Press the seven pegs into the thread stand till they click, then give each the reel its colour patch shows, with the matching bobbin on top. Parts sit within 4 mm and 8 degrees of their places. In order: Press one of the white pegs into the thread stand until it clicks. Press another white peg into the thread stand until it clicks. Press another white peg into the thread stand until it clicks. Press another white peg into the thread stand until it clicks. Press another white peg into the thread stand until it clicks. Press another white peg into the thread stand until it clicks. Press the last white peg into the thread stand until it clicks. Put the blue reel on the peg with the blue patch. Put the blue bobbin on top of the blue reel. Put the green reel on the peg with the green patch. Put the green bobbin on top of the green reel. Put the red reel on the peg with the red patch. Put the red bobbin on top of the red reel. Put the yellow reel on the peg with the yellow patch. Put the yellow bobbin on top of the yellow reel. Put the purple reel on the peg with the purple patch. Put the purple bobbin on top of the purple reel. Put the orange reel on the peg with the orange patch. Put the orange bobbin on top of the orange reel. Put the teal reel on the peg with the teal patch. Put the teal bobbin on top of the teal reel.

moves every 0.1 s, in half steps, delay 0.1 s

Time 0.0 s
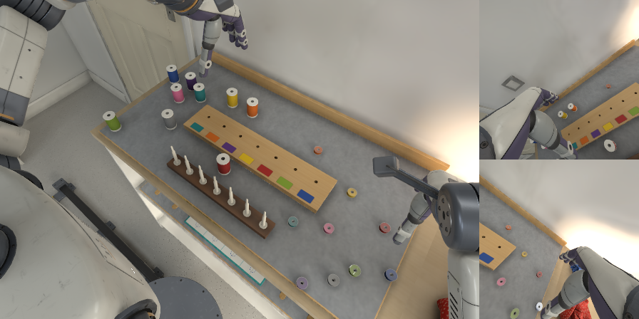C556 R577614298500600500562500578096t515488623i521606624m504606625r487607622l472604602e561611210 L493584369500600500437500422096t515512623i521394624m504394625r487393622l472396602e405560383

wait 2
Li501500500r500511501l500502501
Li502500500m501500500r500542494l502524507
Li502500500m502500500r502563467l506554496
Lr503551448l507561468
Ll504537454
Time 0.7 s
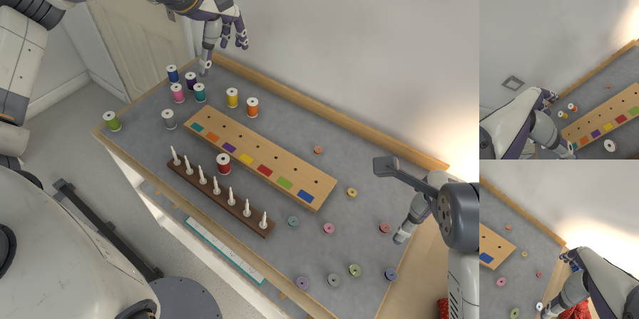C556 R577614298500600500562500578096t515488623i521606624m504606625r487607622l472604602e561611210 L493584369500600500438500422096t515512623i523395624m505394625r488437614l474423609e405560383

Ll502511463
Ll500500484
Lr500499495l501500495
Ll500500498
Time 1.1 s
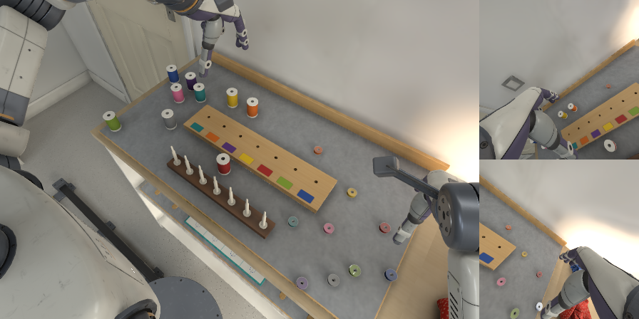C556 R577614298500600500562500578096t515488623i521606624m504606625r487607622l472604602e561611210 L493584369500600500438500422096t515512623i523394624m506394625r490461571l479461562e405560383

Ri501500500r500489501l500498501
Ri502500500m501500500r500458494l502476507
Ri502500500m502500500r502437467l506446496
Rm502500500r503449447l507439468
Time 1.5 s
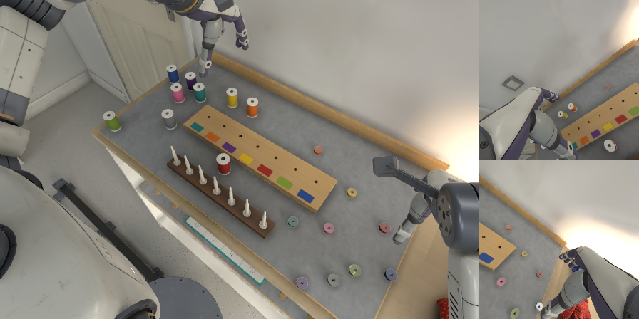C556 R577614298500600500562500578096t515488623i522605624m504606625r487590622l472598605e561611210 L493584369500600500438500422096t515512623i523394624m506394625r490460566l479461560e405560383

Rr502477457l505461455
Rl501489465
Rr500500496l500501484
Rt500501500i501499500m500499500r500500495 Lt500499500i501501500m500501500
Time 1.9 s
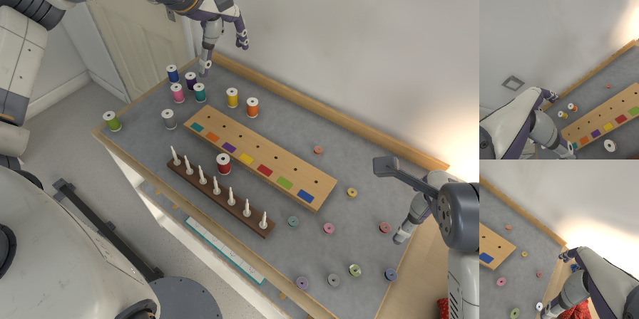C556 R577614298500600500562500578096t515488623i523606624m506606625r490540571l479538566e561611210 L493584369500600500438500422096t515512623i523394624m506394625r490460566l479461560e405560383

R492502503500498500500t500512501i500485501m500488500l501500497 L497508495500504500500t500488501i501515501m500512500
R481506503500496500500i500485501 L492522488500508500500i500515501
R464510507500492500500t500514501i500487500m500488500 L485538481500516500500t500486501i500513500m500512500
R453514509500488500500t500512500i500489500m500488500 L481548474500522500500t500489500i500512500m500512500
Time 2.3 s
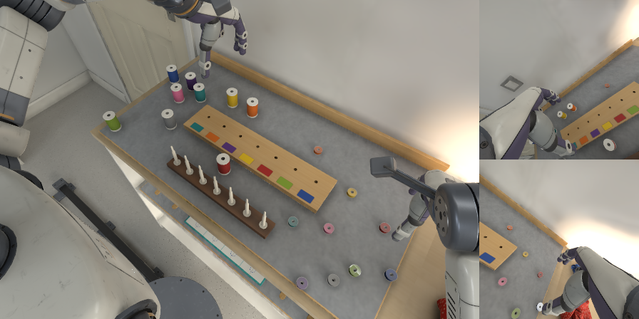C556 R575615299500600500561500579083t515497624i523593626m506597625r490540567l479539560e561611210 L493586368500600500436500423083t515503624i524407625m506403625r490460566l479461560e404561383

R441516512500482500500t500513500i500488500m500488500 L479552471500528500500t500488500i500512500m500512500
R432520513500476500500t500513500i500488500m500488500 L479554471500532500500t500487500i500512500m500512500
R431520514500472500500t500512500i500488500m500488500 L480552473500534500500t500488500i500512500m500512500
R434520512500472500500t500510500i500488500m500488500 L481548474500532500500t500490500i500512500m500512500
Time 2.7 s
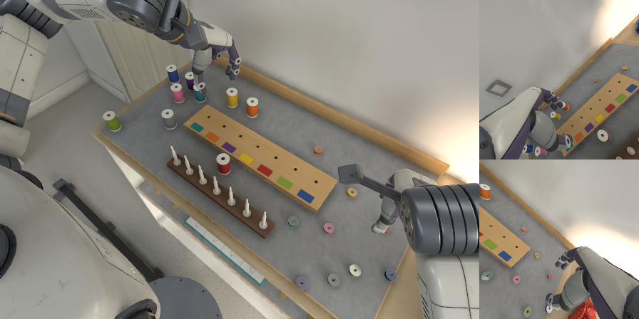C556 R565618301500600500552500585054t515512624i523579625m506583625r490540567l479539560e560612210 L489595362500600500423500436055t515489624i524421625m506417625r490460566l479461560e399567386

R437518513500472500500t500509500i500488500m500488500 L484546475498532501500t500491500i500512500m500512500
R438520512501472502500t500509500i500489500m500488500 L484544475498532501500t500491500m500512500
R441518512501472502500t500510500i500495500m500490500 L485542477500532500500t500490500i500505500m501508500e471528507
R441518512500472500500t500509500i500496500m500494500 L485542477500534500500t500491500i500504500m500505500e468526506
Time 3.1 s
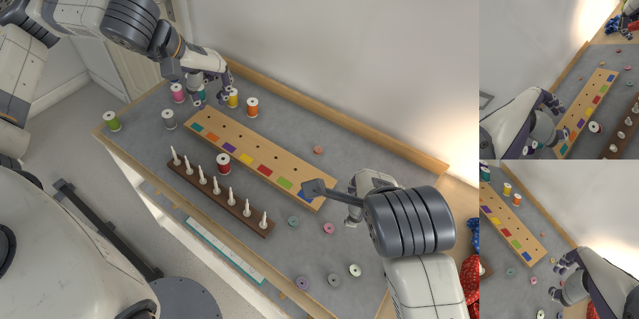C556 R552622303501600500535500593027t515524625i524564626m506568626r490540567l479539560e560615211 L486604358500600500411500454028t515477625i524435625m506433626r490460566l479461560e394575388

R443516511500472500500t500504500m500497500 L483542478500534500500t500496500m500504500
R443518511498472501500m500498499 L483542478498534501500t500500499i500501500m500501500
R441518512498472501500t501507498i500496499m500495498r500501498l500500498 L483542478499532498500t501490497i499505498m500506498r500500498l500500499
R439518513500472500500t500501500i500501500m501500500r500501500l500500499 L485542477499532498500t500498500i500501500m500501500r500500499l501500500
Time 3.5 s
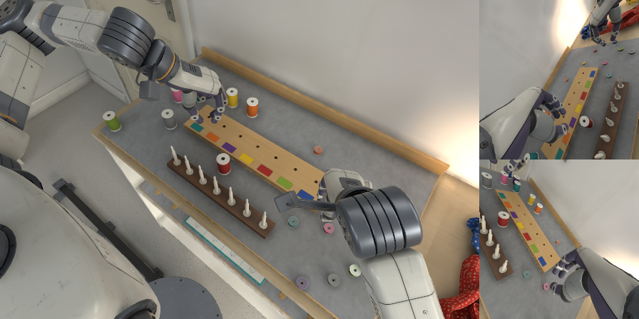C556 R541625305500600500517500598014t515531625i524561626m506561625r490540566l479539560e560618213 L482612353500600500403500475016t515469624i524439626m506438626r490460566l479461560e389580389

R437518513501470502500i500501500m500501501 L485544477500532500500t501490498i499505499m500505498r500500498l500500499
R434520512501470502500m500502501l500500501 L482546476498534501500t501484494i499508497m500508496r500500497l501500497
R434522512500472500500 L481550474500534500500t499503501i500498501m500498501r500500501l500500501
R435524514500476500500 L481552474500532500500m500495502l500500501
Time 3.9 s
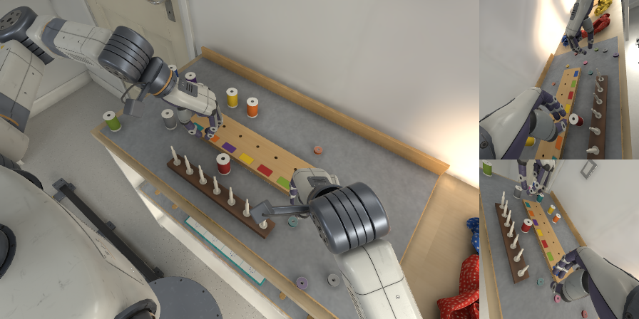C556 R529628308500600500498500600013t515533624i524561625m506561625r490540566l479539559e560622219 L479621348500600500400500496000t516458622i523445624m506444623r490460564l479461558e384586390

R441526512500480500500 L484554475500530500500i501494502
R452526510500484500500 L485556477500526500500
R468524506500488500500 L488548482500520500500
R481522503 L492536488500514500500
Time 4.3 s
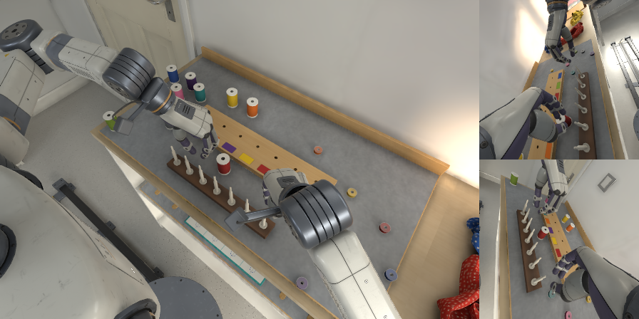C556 R518633310500600500484500599013t515533625i524561625m506561625r490541566l478539560e559626226 L476631344500600500401500517012t515467624i524439626m506439625r490460566l479461559e381593390

R491516501 L496522493500508500500
R497508499501498502500
hold
R503500501500500500500
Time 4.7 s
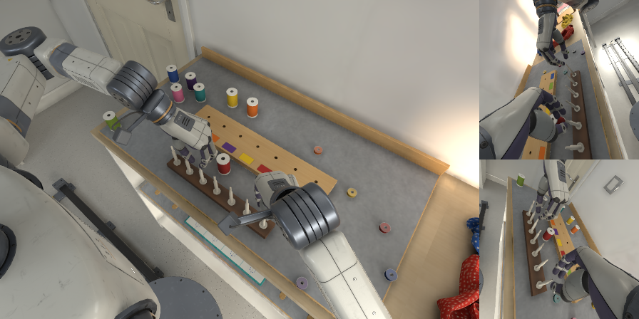C556 R515637311500600500480500598013t515533625i524561625m506561625r490541566l478539560e559628226 L475636342500600500403500523013t515467624i524439626m506439625r490460566l479461559e380596390

R500500500
hold
R500502500 L501502502
R500512500 L501512502
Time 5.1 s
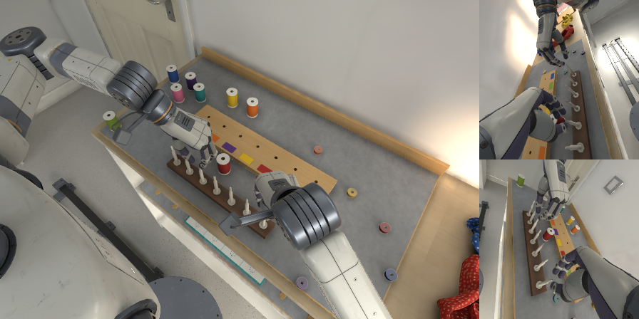C556 R515636311500600500480500598013t515533625i524561625m506561625r490541566l478539560e559628226 L475636342500600500403500523013t515467624i524439626m506439625r490460566l479461559e380596390

R502526499 L500526500
R502542499 L500544500e499516498
R500556500 L500556500e494524499
R500566500 L500566500e498530497
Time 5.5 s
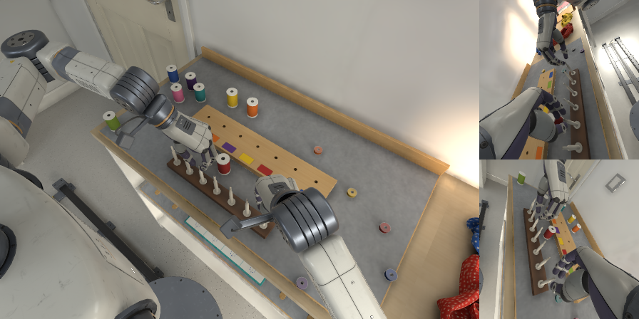C556 R515641311500600500480500598013t515533625i524561625m506561625r490541566l478539560e558630223 L475641342500600500403500523013t515467624i524439626m506439625r490460566l479461559e380598390

R500568500 L500568500e493536497
R500560500 L500560500e498530497
R500548500 L500548500
R500532500 L500532500
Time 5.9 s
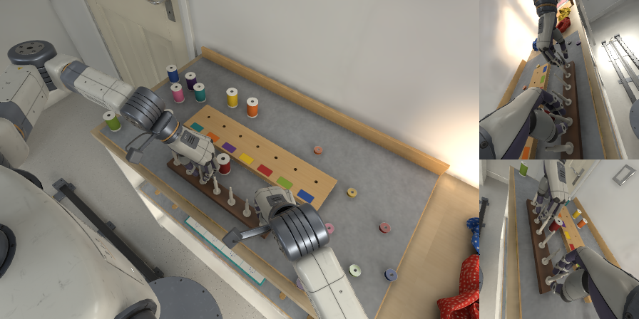C556 R515653311500600500480500598013t515533625i524561625m506561625r490541566l478539560e554634218 L475653342500600500403500523013t515467624i524439626m506439625r490460566l479461559e379604389

R500518500 L500520500
L500508500
hold
hold
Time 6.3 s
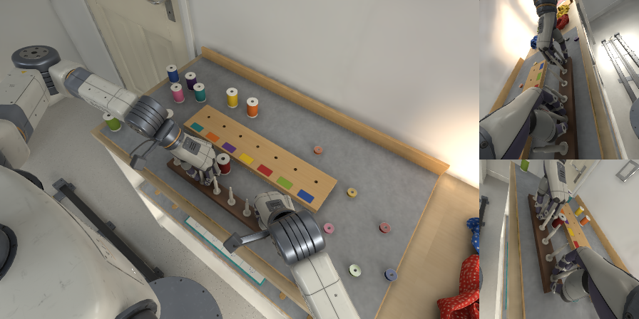C556 R515658311500600500480500598013t515533625i524561625m506561625r490541566l478539560e553635216 L475658342500600500403500523013t515467624i524439626m506439625r490460566l479461559e379607389

R500500500t500506500i500495500m500495500 Lt500494500i500506500m500505500
hold
Rt500506500i500495500m500495500 Li500507500m500505500
Rt500506500i500494500m500500499 Lt500499500i500505500m500501500
Rt500502499i500499499m500498499 Lt501495498i499503498m500503498r500500499
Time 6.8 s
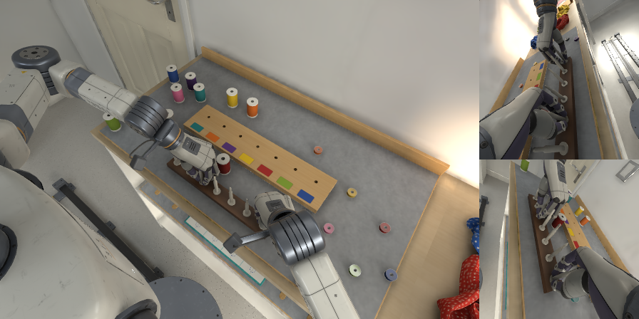C556 R515658311500600500480500598005t515537625i524557626m506557626r490541566l478539560e553635216 L475658342500600500403500523005t515464625i524445626m506442626r490460566l479461559e379607389

Rt500507497i499497498m500496498r500500498l501500499 Lt501493497i499502498r500500497l501500498
R500496500t501505498i499498499r500500497l501500497 L500496500t501494498i499500499
R500480500i499498499 L500476500t500496499r500500497l501500497
R505466504i499497499m500498499r500500497 L502454503i499502499r500500497
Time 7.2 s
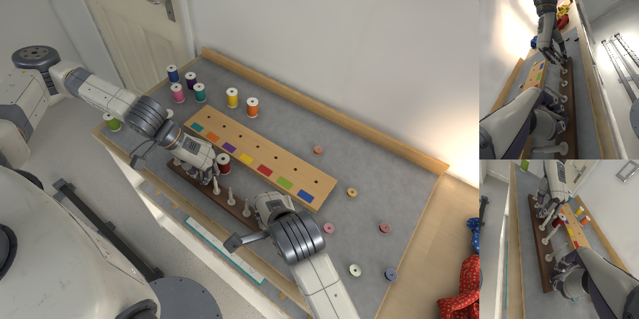C556 R515658311500600500480500598003t515539624i524556626m506556625r490541565l479539559e553635216 L475658342500600500403500523004t515462624i524445625m506442626r490460564l479461558e379607389

R521462517i499496498r500500497l500501498 L510434515499500498500l500499498
R540468531503500501500 L521428532
R559476547 L538436559499500496500
R573484557506500501500 L552452580499500496500
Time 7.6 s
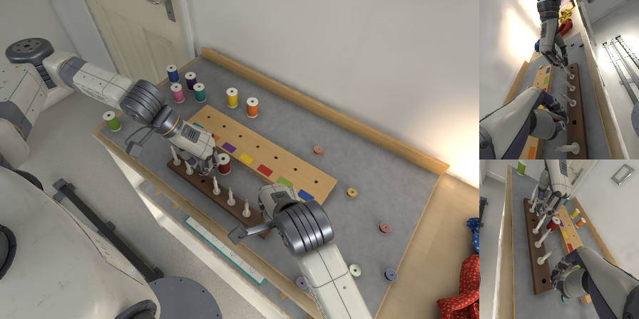C556 R519651313500600501480499598001t515539624i524557625m506554624r490540562l479540556e555633220 L477647345501600500403501523005t515463624i523445625m506442626r490460561l479460555e380601389

R583488565506500501500 L561474594498500494500e521490503
R587492567507500500500 L564488599498500494500e527494504
R585492569507500500500 L564506602500500493500
R583496565506500498500 L561518597501500494500t501495499r499499499l500500499
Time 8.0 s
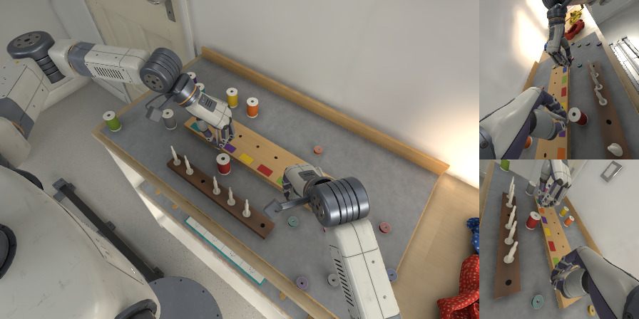C556 R534648325499600504480496598001t515539624i524557625m506554624r490540561l479540555e557633226 L488640361504600499403504523005t515463624i523445625m506442626r490460561l479460555e383599390

R574498559506500498500 L553532585501500494500m500504498
R559506547t501504499i499495499m500499500r500501499l500500499 L540546562499500496500r500499499
R540514531t501505499r500501498 L524546537r500499499l500499499
R524516518l500501499 L511538517501500497500t500495498
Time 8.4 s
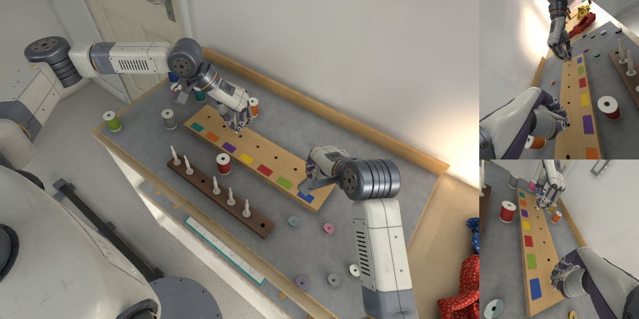C556 R548648337499600507480493598001t515539624i524557625m506554624r490541561l479540555e557634235 L498646378507600499403507524005t515463624i524445625m507442626r490459560l479460554e390603390

R510512508502500499500 L502522503t500496498
R503506501t501503499 Lt500496499i500502500l501500500
Rl501500500 Lr500500501l501501501
Rr500500501 Lt500496499
